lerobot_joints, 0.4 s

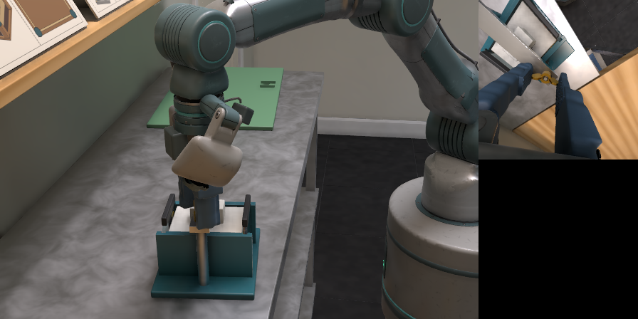R joints -67 38 57 0 86 16, 283 609 133, -1 -1 -100, -78 62 0, 44. Torso joints 16. Base. Camera -118 1297 574, 41 -81 -41, -90 -44 -2
{"j1.pos": -67.3, "j2.pos": 38.3, "j3.pos": 56.6, "j4.pos": 0.3, "j5.pos": 85.6, "j6.pos": 15.9, "grip.pos": 49, "t1.pos": 16.2, "forward.pos": 0.0, "left.pos": 0.0, "turn_left.pos": 0.0}

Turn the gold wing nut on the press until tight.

{"j1.pos": -67.2, "j2.pos": 39.4, "j3.pos": 54.8, "j4.pos": -0.5, "j5.pos": 85.9, "j6.pos": 33.6, "grip.pos": 38, "t1.pos": 16.1, "forward.pos": 0.0, "left.pos": 0.1, "turn_left.pos": 0.0}
